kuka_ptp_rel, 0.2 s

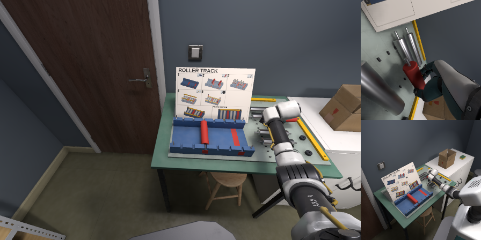R joints 32 36 54 0 -46 -10, 533 -673 82, -6 -60 -80, 98 -17 5, 29, tips 16 25 124, 24 69 125, 5 69 125, -10 40 60, -21 41 54. Torso joints 448. Base. Camera 72 -23 653, 69 -14 -71, -20 -98 0

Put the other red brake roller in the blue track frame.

PTP_REL {A1 -3.80, A2 1.26, A3 7.59, A4 7.55, A5 -1.49, A6 -7.12}
GRIP(13.8)
SET_thumb({thumb_x -1.0, thumb_y -0.4, thumb_z 0.4})
SET_ring({ring_x 0.1, ring_y 0.2, ring_z -1.5})
SET_little({little_x 0.0, little_y 0.3, little_z -1.2})
